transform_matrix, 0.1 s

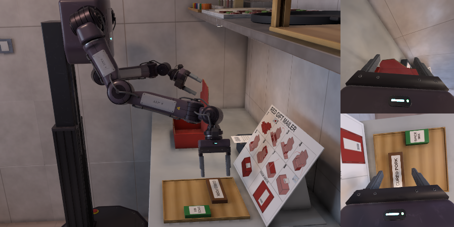R 538 -504 84, 0 -42 -91, -100 0 0, 80. L 552 198 222, 84 -31 -44, 22 -55 80, 95. Base. Camera 347 -1557 680, 3 94 -33, 100 -4 -3
right matrix: 0.004 -1.000 -0.001 0.538 -0.909 -0.003 -0.417 -0.504 0.417 0.003 -0.909 0.084; gripper: 0.080
left matrix: 0.494 0.220 0.842 0.552 0.774 -0.551 -0.310 0.198 0.396 0.805 -0.442 0.222; gripper: 0.095
base: 0.000 0.000 0.000

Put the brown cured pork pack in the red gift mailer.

right matrix: 0.001 -1.000 -0.004 0.538 -0.922 0.001 -0.387 -0.505 0.387 0.004 -0.922 0.076
